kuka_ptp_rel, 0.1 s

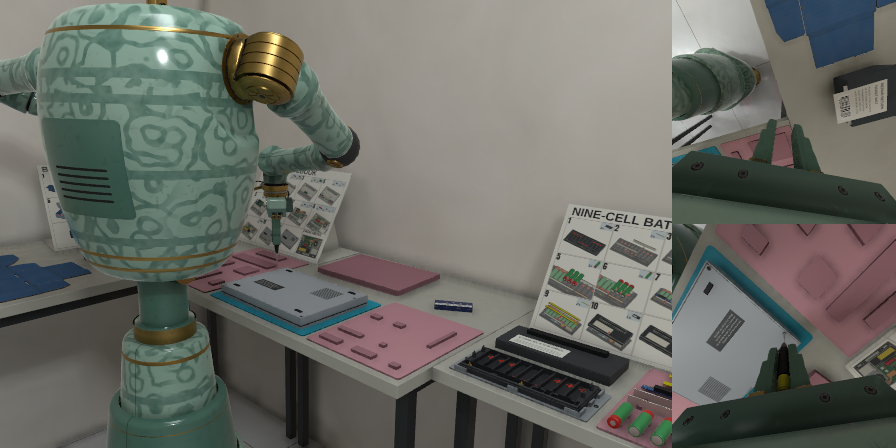R joints 63 7 -88 72 91 -96 151, 440 -2 118, 0 0 -100, 82 58 0, 14. L joints 42 90 -71 131 90 -79 18, 264 387 199, 1 0 -100, 76 64 1, 22. Torso joints 466. Base. Camera -842 -786 506, 88 42 -22, 43 -90 1

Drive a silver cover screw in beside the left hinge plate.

R: PTP_REL {A1 0.00, A2 0.06, A3 0.00, A4 0.12, A5 -0.01, A6 -0.01, A7 0.07}
R: GRIP(0.4)
L: PTP_REL {A1 -0.01, A2 0.03, A3 -0.01, A4 0.08, A5 -0.04, A6 0.00, A7 0.06}
